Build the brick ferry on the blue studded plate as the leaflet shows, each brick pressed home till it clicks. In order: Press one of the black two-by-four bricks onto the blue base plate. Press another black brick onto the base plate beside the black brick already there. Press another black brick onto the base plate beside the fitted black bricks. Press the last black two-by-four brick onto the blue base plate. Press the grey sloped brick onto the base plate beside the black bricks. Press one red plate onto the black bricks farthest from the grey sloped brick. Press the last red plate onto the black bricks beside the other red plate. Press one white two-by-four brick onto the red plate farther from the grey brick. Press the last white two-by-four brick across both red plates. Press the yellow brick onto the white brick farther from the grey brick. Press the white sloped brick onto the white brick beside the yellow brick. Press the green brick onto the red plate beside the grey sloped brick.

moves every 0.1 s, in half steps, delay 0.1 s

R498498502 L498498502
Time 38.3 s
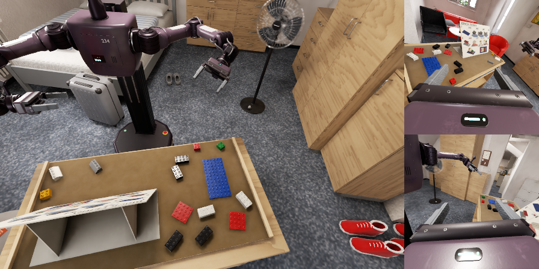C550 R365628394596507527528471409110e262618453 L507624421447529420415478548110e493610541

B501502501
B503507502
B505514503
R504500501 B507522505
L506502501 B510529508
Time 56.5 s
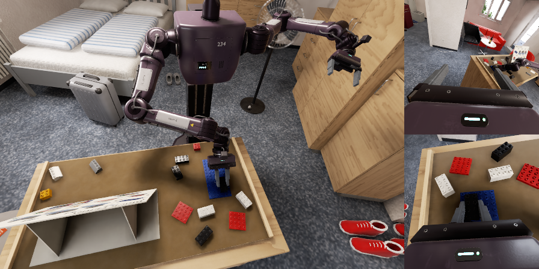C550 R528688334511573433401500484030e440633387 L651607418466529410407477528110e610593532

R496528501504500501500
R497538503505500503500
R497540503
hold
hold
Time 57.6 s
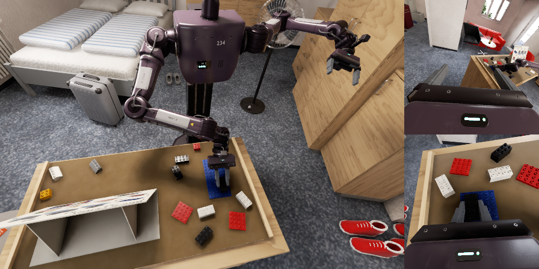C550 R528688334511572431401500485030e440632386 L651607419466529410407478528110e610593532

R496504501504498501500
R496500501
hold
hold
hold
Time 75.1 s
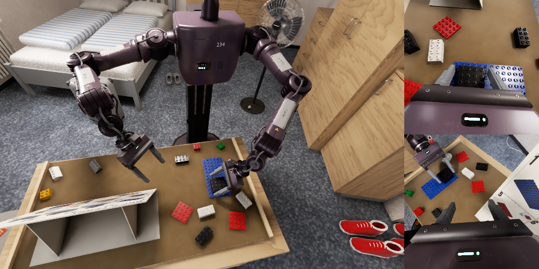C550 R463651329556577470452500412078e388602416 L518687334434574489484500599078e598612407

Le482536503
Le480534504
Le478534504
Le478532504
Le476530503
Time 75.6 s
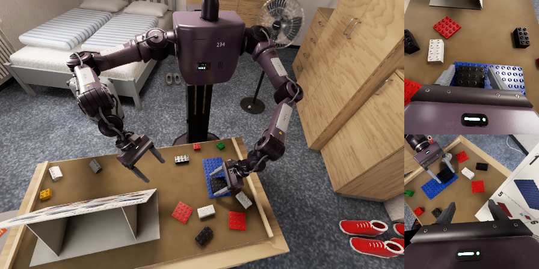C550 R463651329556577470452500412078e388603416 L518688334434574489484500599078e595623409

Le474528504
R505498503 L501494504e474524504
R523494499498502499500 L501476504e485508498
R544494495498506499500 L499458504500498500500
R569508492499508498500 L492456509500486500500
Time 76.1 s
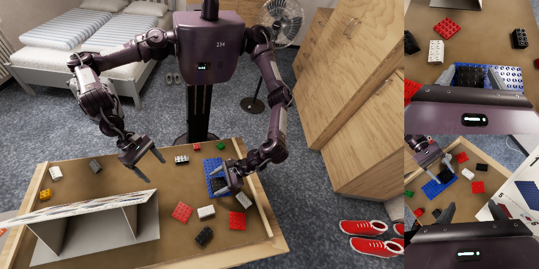C550 R465651329556577469451500413078e388603415 L518686334434574489484500599078e591630411

R586524487499508498500 L482466516500470500500
R595536482500508500500 L469474528500458500500
R597542477498508499500 L459480536500450500500
R593546468498508499500 L455486539500448500500
R586548459499510498500 L456488541500448500500
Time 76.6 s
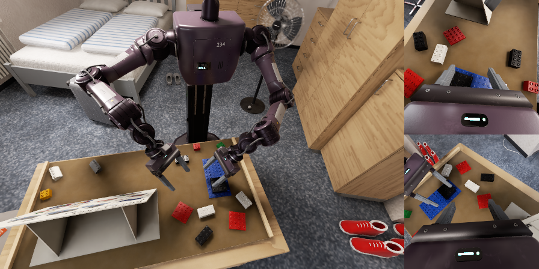C550 R486657324555576465446501416078e399612402 L513677338439575473460500592078e596638419

R577548445498510499500 L456492541502448499500
R568546434498508499500 L458494540502448499500e460534514
R548542418498508499500 L458494540499446498500e451534511
R528536408498510499500 L458494542499446498500e443530505
R508526410498510499500 L457496544500448500500e434528503
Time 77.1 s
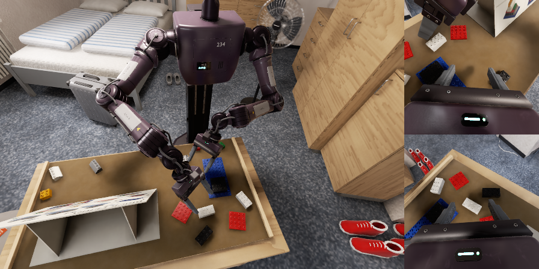C550 R508672306553575459438501421078e420621389 L499675350463576446417500556078e589648425

R495518422498508499500 L459498544500448500500e428524505
R490508440498506499500 L461500545501448498500e425514502
R490504459 L462502547501448498500e425504495
R492504480498502501500 L467504543499448498500e431498494
R497506497498502501500 L475506535500454500500
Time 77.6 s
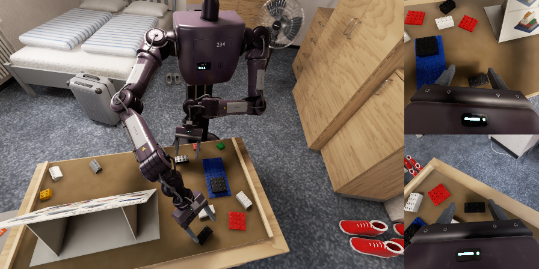C550 R508678287551574456434501425078e434620382 L487675362494576436400500509078e569653426

L482508524500464500500
L490512516500476500500
L498510509500488500500
L503508503
hold
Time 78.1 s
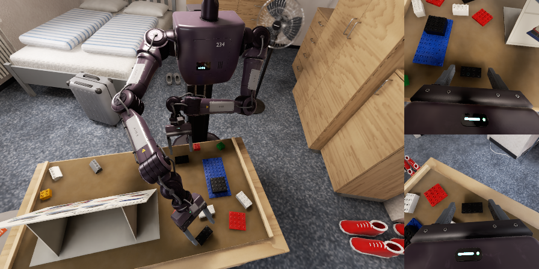C550 R508679286551573455433500426078e434620382 L482678368514577437402500478078e558652425

L501500502
hold
hold
hold
L503518497500502500500
L503536491500504500500
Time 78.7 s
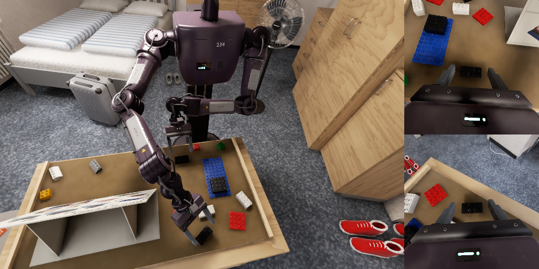C550 R508679286551573455433500426078e434620382 L482679368514577437402500478078e558652425

L503542491
L503538495500502500500
L502528499
L501518502
hold
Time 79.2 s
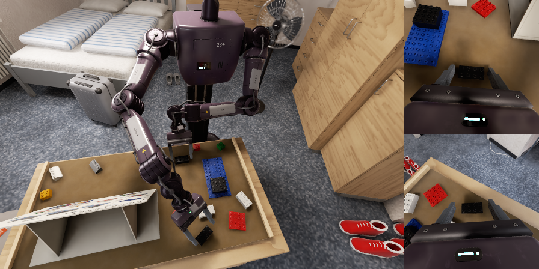C550 R508679286551573455433500426078e434620382 L483689365513577437402500481078e561651422

hold
L501498502
hold
L501498502500500500460
L501498504500500500460
L501498504500500500460
hold
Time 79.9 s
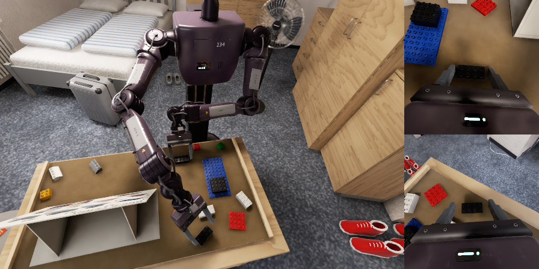C550 R508679286551573455433500426078e434620382 L483690366513577437402500481078e561650422

L502500501498500501460
L502500501498500501490
L502496501500500500490
L502476501500500500490
L504454501
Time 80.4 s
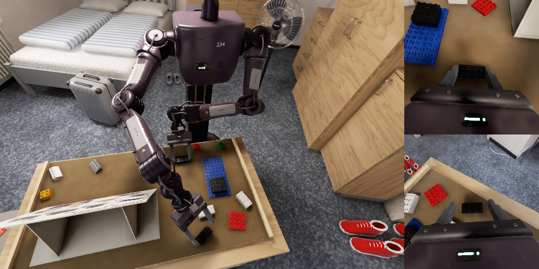C550 R508679286551573455433500426078e434620382 L483690366513576437402500481062e561650422

L524450491
L550458479500502500500
L576470467
L594480457500502500500
L601488453
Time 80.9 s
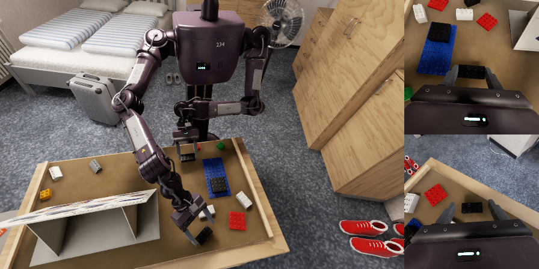C550 R508679286551573455433500426078e434620382 L493679361512577437402500482062e567653425

L601494453500502500500
L588500461
L574504467499502498500
L553510476
L533514486
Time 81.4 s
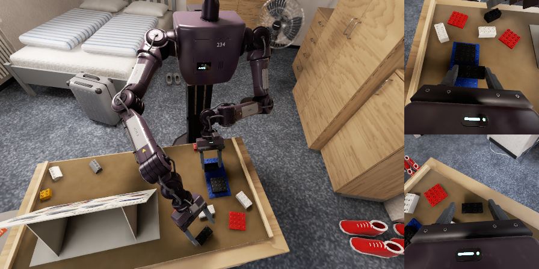C550 R508679286551573455433500426078e434620382 L516678349511577437401500483062e582654430

L515514495
L506510500
hold
hold
hold
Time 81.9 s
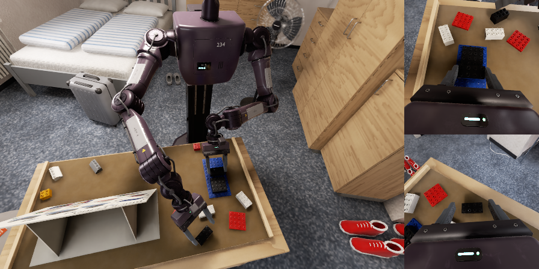C550 R508679286551573455433500426078e434620382 L522681346511577437401501484062e587652429

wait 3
L501510504
L503522503499502502500
L504522501
L502516499500500500500
L500510500
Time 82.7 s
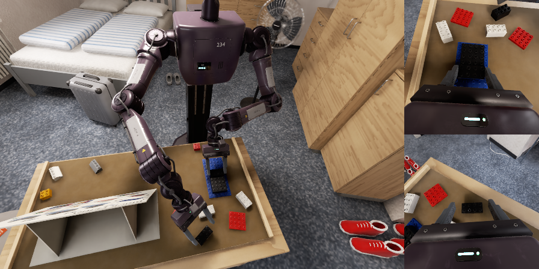C550 R508679286551573455433500426078e434620382 L522686346510576436401500485062e590650428

L500506500
L502504499
L502504501
L503512503501500502500
L501522504502500501500
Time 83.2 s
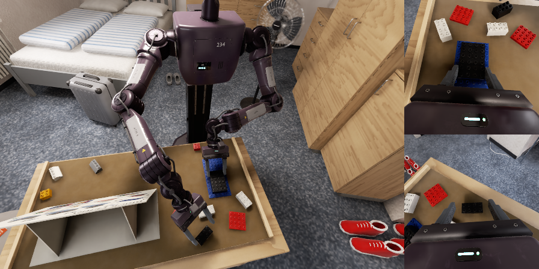C550 R508678286551573455433500426078e434620382 L522687346510576436401500484062e590649427

L501532504
L501540504506500500500
L503538503
L503536503
L503520503504500501500
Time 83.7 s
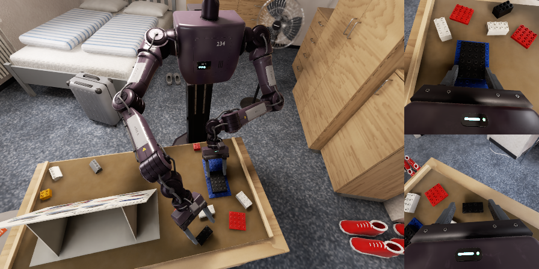C550 R508678287551573454433500426078e435620382 L522688345510576436401500484062e591648426

L503504503502500499500
L503502503
hold
L501500504
hold
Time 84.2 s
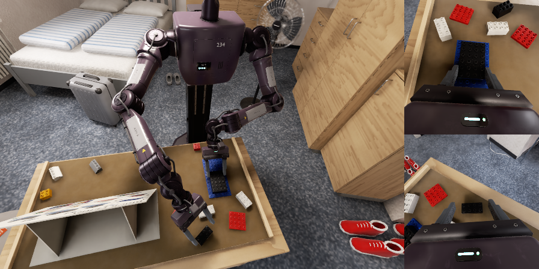C550 R508678286551573455433500426078e434620382 L522688345510576436401500484062e591648427

L501500504500500500516
hold
hold
hold
hold
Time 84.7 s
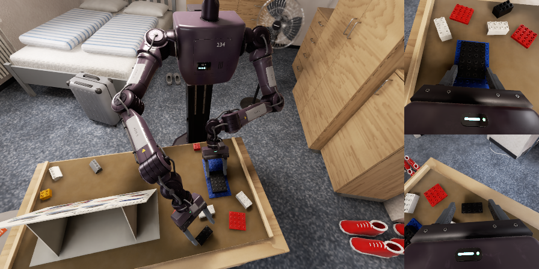C550 R508679286551573455433500426078e434620382 L522688346510576436401500484073e591648427

hold
R502502501 L501496502
R504516501500502500500 L501482502
R509532502500506500500 L501466502
R509540503 L501458502
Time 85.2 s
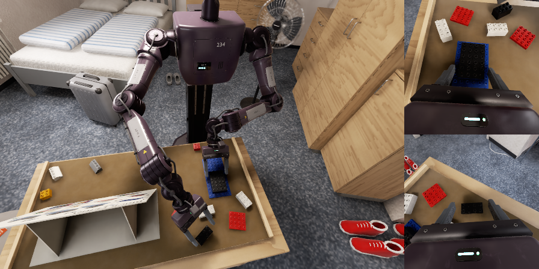C550 R508681286550573454432500427078e435621382 L522686346510576436401500484078e590649427

R507538502 L502456501
R502528501 L502464501
R501518504 L502478501
R501508504 L501488502500500500500
hold
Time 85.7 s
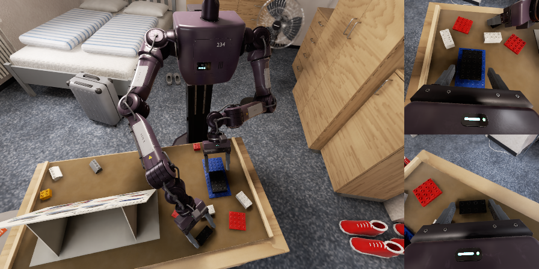C550 R509690285549573454431500427078e438624382 L522677345510576436401500484078e585653430

hold
R499496502500502500460
R499498502500502500460
R501498504498500501460
hold
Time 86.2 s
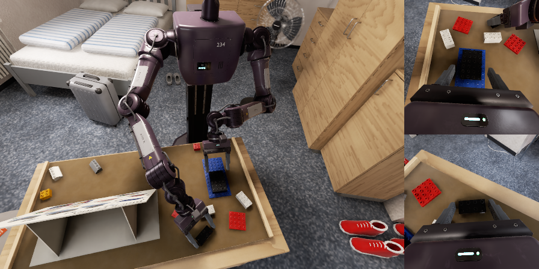C550 R509690285549573453431500428071e438624383 L522677346510577436401500484078e584653430

R501498504500500500460
R501498504500500500490
R501494504500500500490 L504496501
R501474504500500500490 L518482497500504500500
R502452506 L535470491500510500500
R505440524500508500500 L562468483500514500500
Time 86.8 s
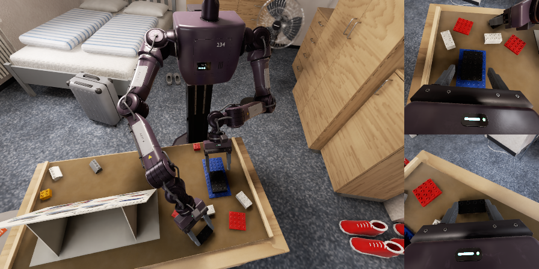C550 R509688285549573453431500428062e437624383 L524675345509577436401500486078e584654431

R508440546500516500500 L584470474500516500500
R515452577500522500500 L600474470500516500500e515508523
R520470601500526500500 L605478468500514500500e519502513
R522484613500528500500 L605482468500516500500e529490500
R523492616500528500500 L605486466500516500500e542480494
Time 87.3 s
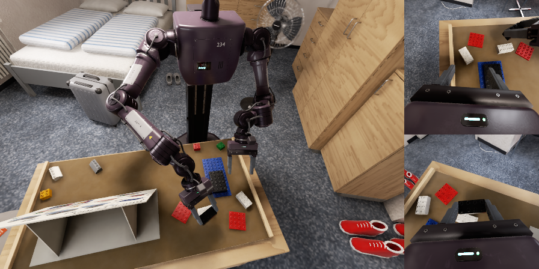C550 R512675301541573445420500440062e425625388 L547668337500577436400500500078e587657437

R525500616500528500500 L596492471500514500500e546478494
R523506616502528501500 L580496476500514500500e543478495
R521510617502528501500 L557504483500510500500e532486501
R520514615501528502500 L537510491498506501500
R519518603500528500500 L516512497500504500500
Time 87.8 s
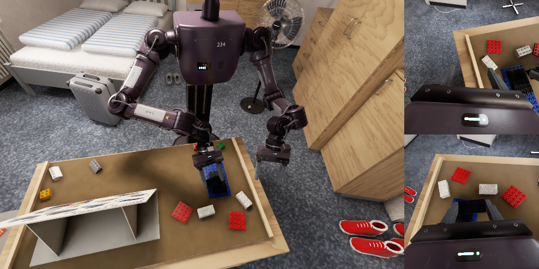C550 R518674333525573437407500464062e424633393 L571667329491577437401500514078e597652437

R515518585500526500500 L504508501
R510520562501520502500e558578553
R506522540501514502500e530544537
R503518522e509510508
R500510506500502500500
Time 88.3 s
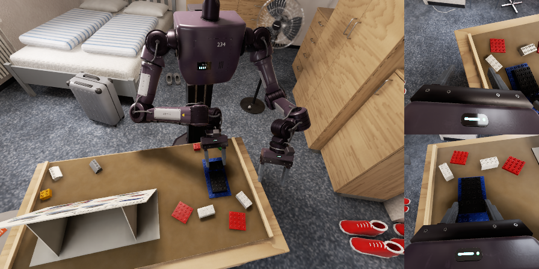C550 R521680353511573433401500484062e437651404 L573669329490577437401500516078e599652438

R498506501
hold
hold
hold
hold
hold
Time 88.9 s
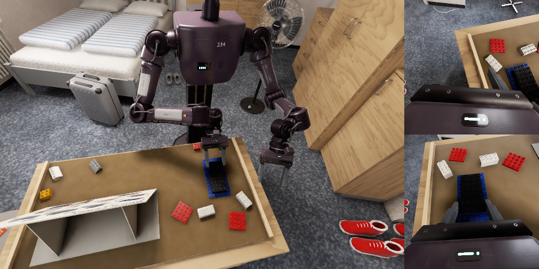C550 R521681354510573433401500484062e436650403 L573669329490577437401500516078e599652438

L496500501
hold
L497498503
hold
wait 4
R499510502
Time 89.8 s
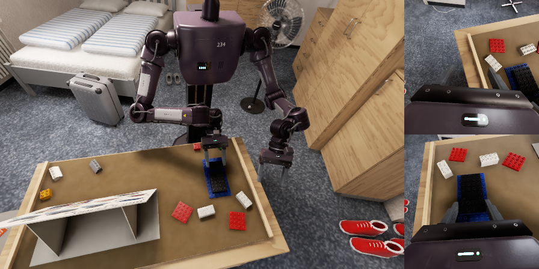C550 R521681354510573433401500484062e436650403 L572669329490577437401500516078e599652438

R497522503
R496522501
R498518501
R500510500
R499504498
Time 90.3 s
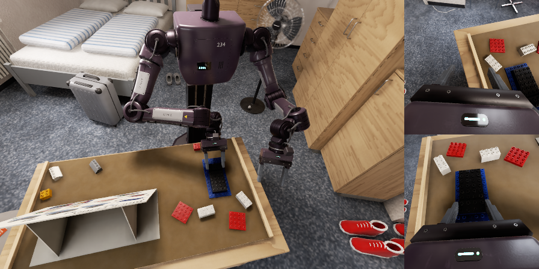C550 R521686354510573433401500485062e433644397 L572669329490577437401500516078e599652438

R498504501
R499506502
R501512502502500499500
R501522502
R499532502504500501500
